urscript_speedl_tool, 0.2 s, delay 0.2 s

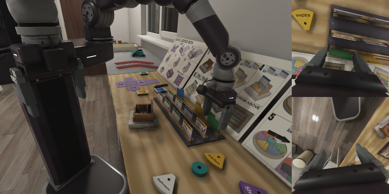R -193 161 310, 0 100 0, 62 0 79, 94. L 247 321 473, 0 100 0, -27 0 96, 80. Base. Camera 1140, 0 44 90, 100 0 0

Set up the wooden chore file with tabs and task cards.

speedl(in_tool([0.000, 0.000, 0.000, 0.00, 0.00, 0.00]), a=5) # right
rq_move(0) # right
speedl(in_tool([-0.002, 0.001, -0.019, -0.01, 0.01, 0.00]), a=5) # left
rq_move(81) # left
set_base([0.000, 0.000, 0.00])
